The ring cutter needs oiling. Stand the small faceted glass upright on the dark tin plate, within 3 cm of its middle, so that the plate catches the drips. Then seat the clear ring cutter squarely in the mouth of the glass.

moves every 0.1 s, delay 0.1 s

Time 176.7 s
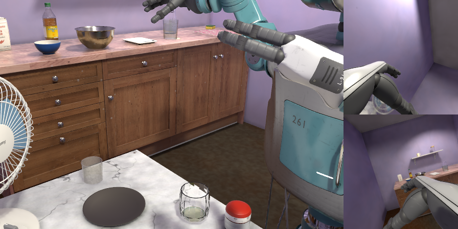C522 R488514481411544490477476594096t515488623i521606624m504606625e546484530 L533515370453491588581534547096t515512623i521394624m504394625e610593335

hold
R499501500500500499500
R495507501501498497500
R489516502501495492500
R482527502502492487500e491515515
R477538501502489482500e490520518
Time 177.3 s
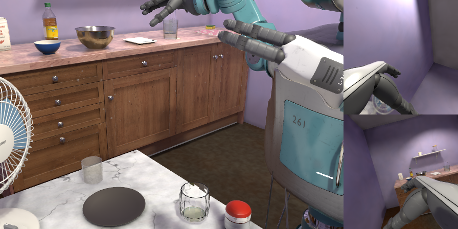C522 R485518481415551486471478593096t515488623i521606624m504606625e543488534 L533515370453491588581534547096t515512623i521394624m504394625e610593335

R476549499503484479500e486528523
R477559495503478477500e483538527
R480568490503473477500e482545527
R487574483502468478500e482552526
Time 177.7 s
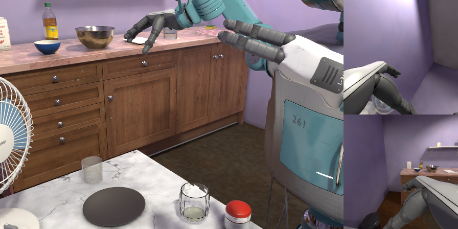C522 R477538480437572472447485583096t515488623i521606624m504606625e538498541 L533515370453491588581534547096t515512623i521394624m504394625e610593335

R497577476501463480500e484556523
R508577468499460484500e484562519
R519574461496458489500e486565513
R528568456494458493500e489564508
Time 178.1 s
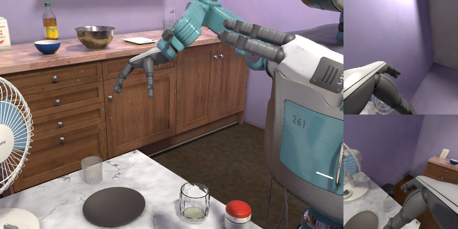C522 R477570470480586452411505545096t515488623i521606624m504606625e531521550 L533515370453491588581534547096t515512623i521394624m504394625e610593335

R537558454492459497500e492560502
R542547454490462500500e495554499
R543536457488466502500e497548495
R541525462488472504500e498540493
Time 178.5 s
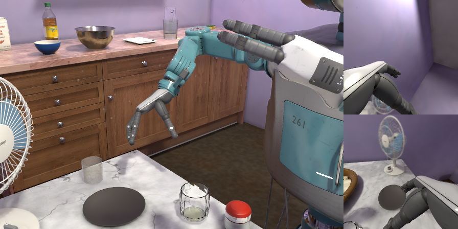C522 R492595451517580443402512487096t515488623i521606624m504606625e527546552 L533515370453491588581534547096t515512623i521394624m504394625e610593335

R536518470489478504500
R527510478491484504500
R517506488495490502500
R508502495498496501500
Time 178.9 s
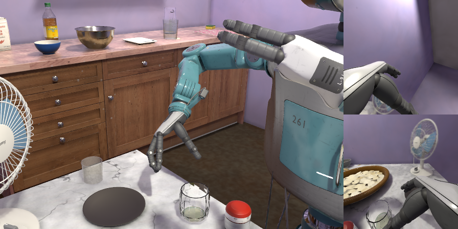C522 R509604437533573440412501452096t515488623i521606624m504606625e527562549 L533515370453491588581534547096t515512623i521394624m504394625e610593335

R502500498
hold
hold
R502508495t500501501i500499501m500498500
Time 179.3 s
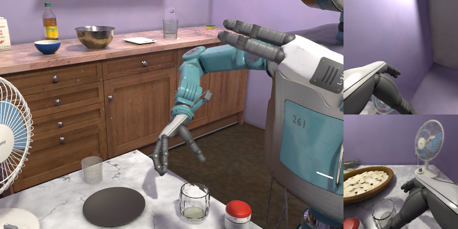C522 R510604436534572440413500451096t515488623i521606624m504606625e527563549 L533515370453491588581534547096t515512623i521394624m504394625e610593335

R505517490i500499500m500499500
R509526485t500511503i500493502m500494500
R511532481t500503501i500497501m500496500
R511532481
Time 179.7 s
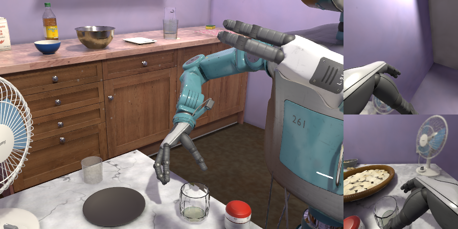C522 R513612431534572440413500451094t515494625i521601625m504602625e529577543 L533515370453491588581534547096t515512623i521394624m504394625e610593335

R509527484
R507520488
R505514492
R502507496
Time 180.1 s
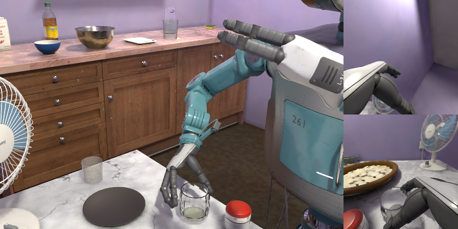C522 R516623425534572440413500451094t515492624i521601626m504601625e532587538 L533515370453491588581534547096t515512623i521394624m504394625e610593335

hold
hold
R500500500t500503500i500498500m500497500
Rt500505500i500496500m500495500
Rt500505500i500496500m500495500
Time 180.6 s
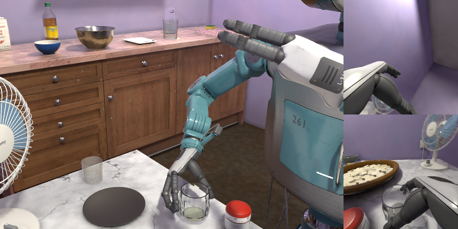C522 R517624424534572440413500451093t515493624i521600626m504601625e532588537 L533515370453491588581534547096t515512623i521394624m504394625e610593335

Rt500504500i500496500m500495500
Rt500505500i500496500m500495500
Rt500505500m500495500
Rt500504500i500497500m500495500
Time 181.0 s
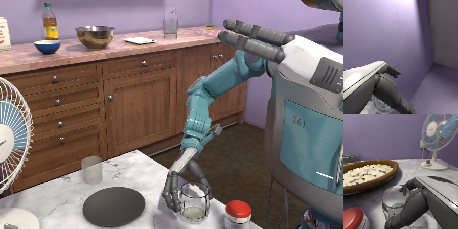C522 R517624424534572440413500451080t515500625i521594626m504594625e532588537 L533515370453491588581534547096t515512623i521394624m504394625e610593335

Rt500504500i500497500m500495500
Rt500504500i500497500m500495500
Rt500499500i500497500m499500500
Rt500499500i500497500
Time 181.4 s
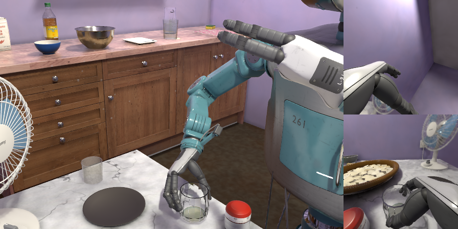C522 R516624424534572440413500451071t515504624i521590626m504589625e532588537 L533515370453491588581534547096t515512623i521394624m504394625e610593335

Ri500497500m500501500
Ri500501500m501500500
Rt500507500i500498500m501498500
Rt500513500i500494500m500495500
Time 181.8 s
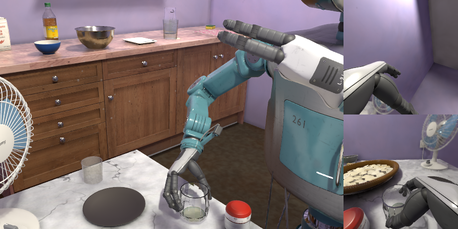C522 R516624424534572440413500451073t515502624i521589626m504590625e532588537 L533515370453491588581534547096t515512623i521394624m504394625e610593335

Rt501517500i500490500m500494500
R500499500
R499492500t501516500i500489500m500492500
R496485501m500492499
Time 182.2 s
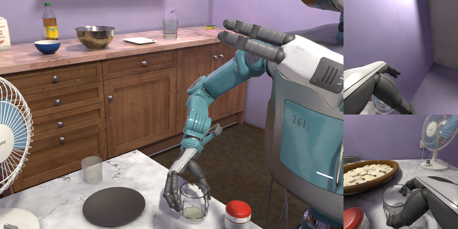C522 R517623424534572440413500451069t515505625i521588626m504589626e532588538 L533515370453491588581534547096t515512623i521394624m504394625e610593335

R487480502499502500500
R477480504499505500500t501517499
R466485506500508500500
R458492508500510500500
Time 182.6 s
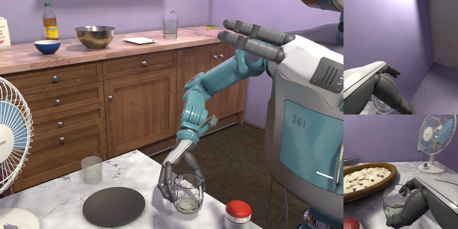C522 R511617425532572438411500454068t515505625i521587626m504588625e529584538 L533515370453491588581534547096t515512623i521394624m504394625e610593335

R455497508500511500500
R455499508500511500500
R456499508500511500500
R455498508500511500500
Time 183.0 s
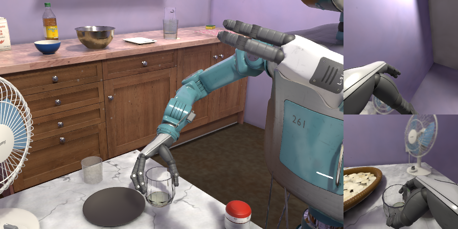C522 R493615428523572434405500468068t515505624i521587626m504588625e527582538 L533515370453491588581534547096t515512623i521394624m504394625e610593335

R456499508500510501500
R459501507500509501500
R465505506500507500500
R471510505500504500500
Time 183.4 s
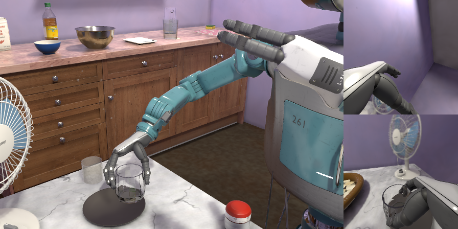C522 R474615431513572432402500482068t515505624i521587626m504588625e524582535 L533515370453491588581534547096t515512623i521394624m504394625e610593335

R480514504
R488516502
R495514501
R499510500
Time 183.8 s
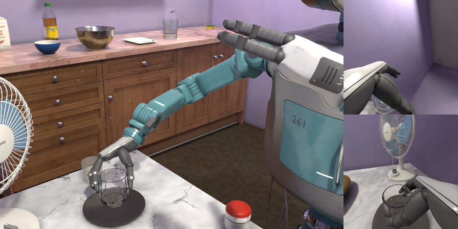C522 R464620433511572431401500485068t515505624i521587626m504588625e522583532 L533515370453491588581534547096t515512623i521394624m504394625e610593335

hold
R500501500
hold
hold
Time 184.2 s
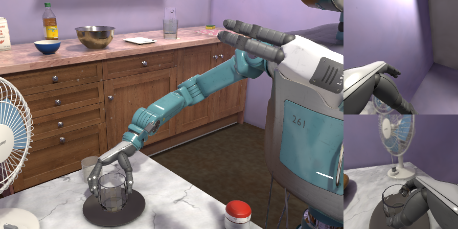C522 R464623433510572431401500485068t515505624i521587626m504588625e523585531 L533515370453491588581534547096t515512623i521394624m504394625e610593335

Rt500509500i499495500m500497500
Rt499500500i499500500m500500501
Rt500499500i500501500m500501500
Rt500499500i500502500m500502500
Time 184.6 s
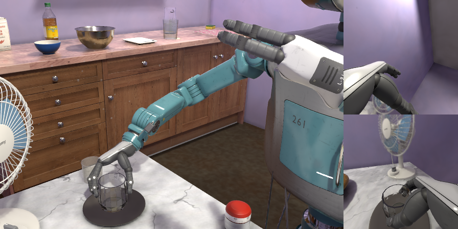C522 R464623433510572431401500485071t515503624i521588626m504589626e523585531 L533515370453491588581534547096t515512623i521394624m504394625e610593335

Rt500498500i501502500
Rt500498500i500503500m500503500
Rt500492500i500508500m500508500
Rt500491500i500509500m500509500
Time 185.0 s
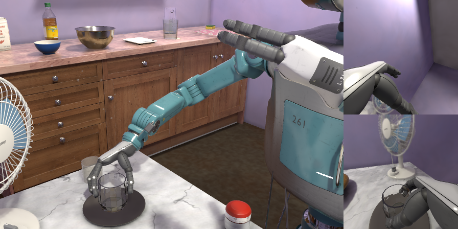C522 R464623433510572431401500485076t515501624i521592626m504592626e523585531 L533515370453491588581534547096t515512623i521394624m504394625e610593335

Rt500494500
hold
R500495501502500500500i500501500
R500485503506501501500
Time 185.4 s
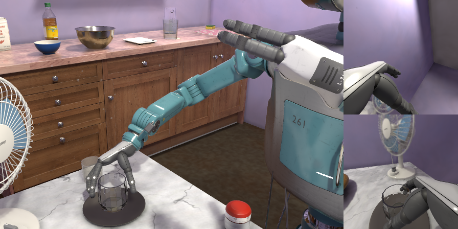C522 R464623433510572431401500485092t515493624i521600626m504600626e523585531 L533515370453491588581534547096t515512623i521394624m504394625e610593335

R499473505511501502500
R498463508515501502500
R494461514518501502500
R489466520519501502500
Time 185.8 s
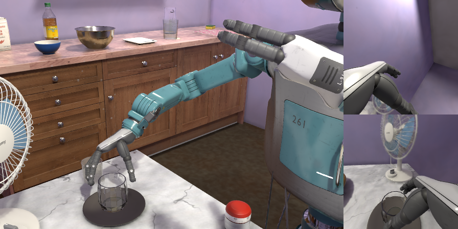C522 R463613436508581442401500487092t515493624i521601626m504600626e519579531 L533515370453491588581534547096t515512623i521394624m504394625e610593335

R483477527519501502500
R477491531518501502500
R474500533518501502500
R474504533518501502500
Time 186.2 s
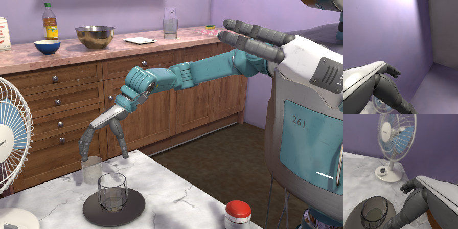C522 R455603449504595469401500489092t515493624i521601626m504600626e513570530 L533515370453491588581534547096t515512623i521394624m504394625e610593335

R476504531518501502500
R478504528516501502500
R482504522512501502500
R487503516509500502500
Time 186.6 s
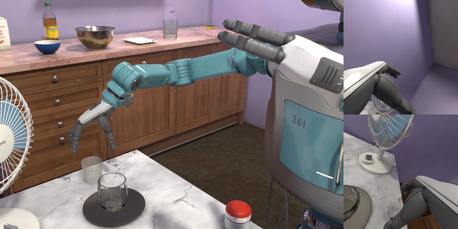C522 R446605462502600490400501490092t515493624i521601626m504600626e511568529 L533515370453491588581534547096t515512623i521394624m504394625e610593335

R492501510506500501500
hold
hold
hold
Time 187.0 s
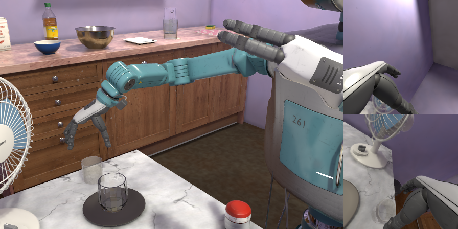C522 R442606467500600500400500490092t515493624i521601626m504600626e510567528 L533515370453491588581534547096t515512623i521394624m504394625e610593335

R500510500t500505500i500495500m500496500
R500519500i500490500
R501525500t500505500i500497500m500496500
R501526500t500504500i500497500m500496500
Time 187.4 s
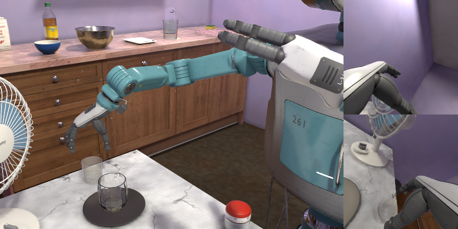C522 R442611467500600500400500490082t515498624i521593626m504596626e511569528 L533515370453491588581534547096t515512623i521394624m504394625e610593335

R500523500t500504500i500498500m500496500
R500516500t500502500i499500500m500500499
R500508500t500507501i500497500m500498500
Rt500501500i500501500m500499500
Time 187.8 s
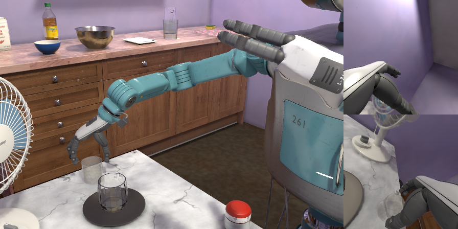C522 R443619467501600500400501490076t515501624i521592626m504593625e512571528 L533515370453491588581534547096t515512623i521394624m504394625e610593335

Rt500506500i500497500m500497500
Rt500498499i500500499m500499500
Rt500501500i500499500m500498500
Rm500498500
Rt500505500i500495500m500495500
Rt500504500i500496500m500495500
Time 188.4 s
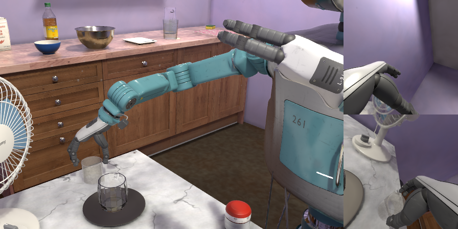C522 R443620467500600500400500490070t515506625i521590626m504590625e512572528 L533515370453491588581534547096t515512623i521394624m504394625e610593335

Ri500497500m500495500
Rt500504500i500496500m500495500
Rm500495500
Rt500504500i500496500m500495500
Rt500499500i500501500m500499500
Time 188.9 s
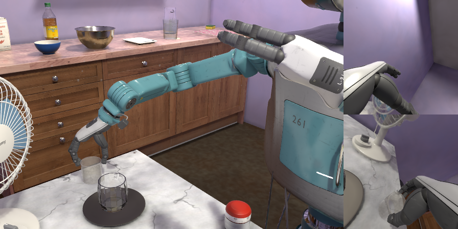C522 R443620467500600500400500490059t515510625i521584626m504583625e512572528 L533515370453491588581534547096t515512623i521394624m504394625e610593335

Rt500504500i500498500
Rt500509499i500496499m500498499
Rt500512499i500494499m500497499
R500499500t500510499m500496499
R500491500t500511499i500492500m500494499
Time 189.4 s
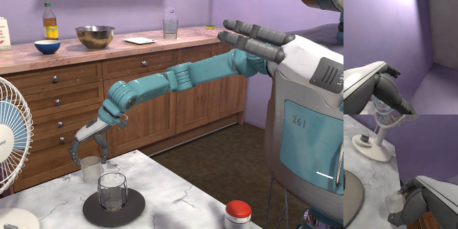C522 R443620467500600500400500490057t515511624i521583625m504583625e512571528 L533515370453491588581534547096t515512623i521394624m504394625e610593335

R500481500
R500469499
R501459499500499500500
R503453496
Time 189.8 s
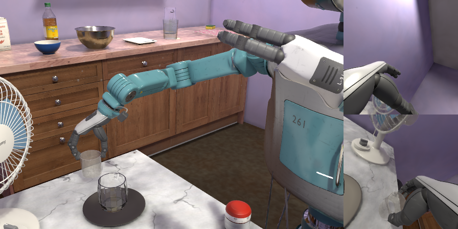C522 R443610467500600499400500490057t515511624i521583625m504582625e511567528 L533515370453491588581534547096t515512623i521394624m504394625e610593335

R507454489500499500500
R514464476500498500500
R521476466
R526489459500498500500
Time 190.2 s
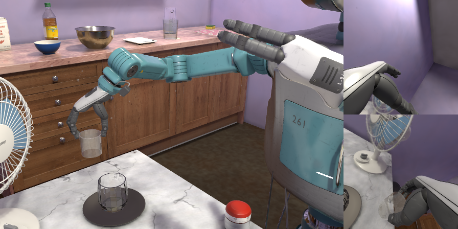C522 R446594462500600499401500488057t515511624i521583625m504582625e508564525 L533515370453491588581534547096t515512623i521394624m504394625e610593335

R527498457500498500500
R526502459
R524503462500499500500e494510470
R521504468
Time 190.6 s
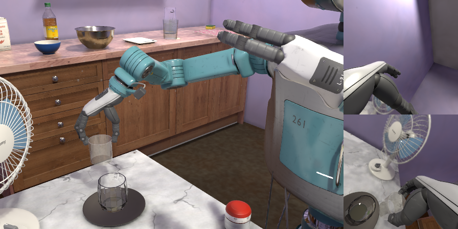C522 R457591444500600500401500486057t515511624i521583625m504582625e504566514 L533515370453491588581534547096t515512623i521394624m504394625e610593335

R517506474500499499500
R510509484e497499490
R505510492e498497498
R502507497e499498501
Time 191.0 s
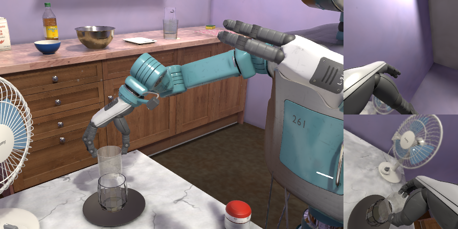C522 R464595433500600500401500485057t515511624i521583625m504582625e502568505 L533515370453491588581534547096t515512623i521394624m504394625e610593335

hold
hold
hold
R499502501
R499505502
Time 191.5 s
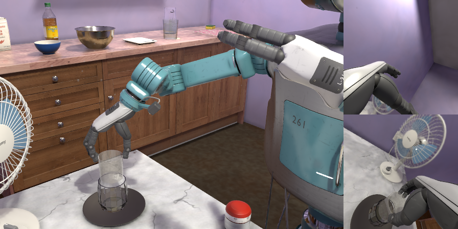C522 R464596432500600500401500485057t515511624i521583625m504582625e502568505 L533515370453491588581534547096t515512623i521394624m504394625e609593335

R499508501
R500510500
R500513500t502511500i499493500
R500515500
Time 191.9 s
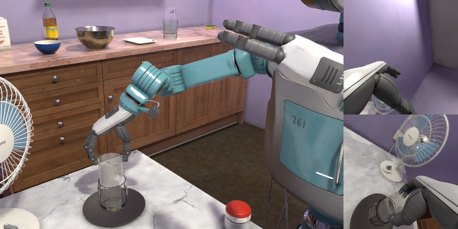C522 R464599432501600500401501485057t515511624i521583625m504582625e502569506 L533515370453491588581534547096t515512623i521394624m504394625e609593335

R500517500
R500517500
R500515500t500512499m501496500
R500513501
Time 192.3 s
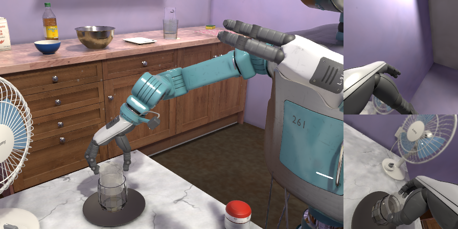C522 R464606432501600500401500485057t516511625i521582626m504582625e503572507 L533515370453491588581534547096t515512623i521394624m504394625e609593335

R500510500
R500507500
R501504499
hold
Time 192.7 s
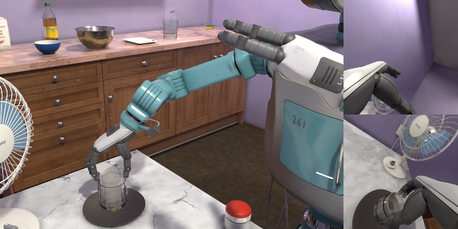C522 R464610433501600500401500485057t516511625i521583626m504582625e504573508 L533515370453491588581534547096t515512623i521394624m504394625e609593335

R500500500
hold
Rt499509499i500495499m500496499
Rt500503500i500498500m500499500
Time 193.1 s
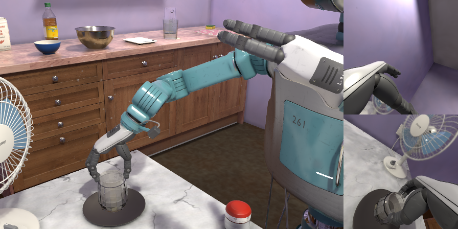C522 R464610432500600500401500485057t516511625i521583626m504582625e504574508 L533515370453491588581534547096t515512623i521394624m504394625e609593335

Rt500499500i500501500m500501500
Ri500502500m500502500
Rt500498500i500502500m500502500
Rt500498500i500502500m500503500
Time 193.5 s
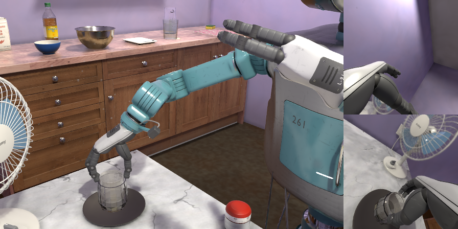C522 R464610433500600500401500485060t516509625i521585625m504584625e504574508 L533515370453491588581534547096t515512623i521394624m504394625e609593335

Rt500496500i500504500m500505500
Ri500503500
hold
Rt499499500
R500499500
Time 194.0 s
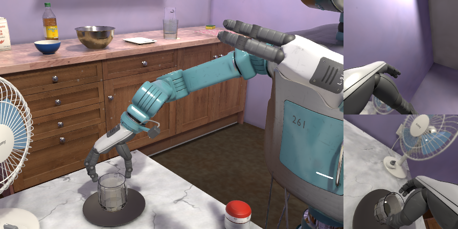C522 R464610433500600500401500485068t516505625i521588625m504589625e504574508 L533515370453491588581534547096t515512623i521394624m504394625e609593335

R501491500
R502482501498500500500
R505475504493500499500
R508472508487500498500
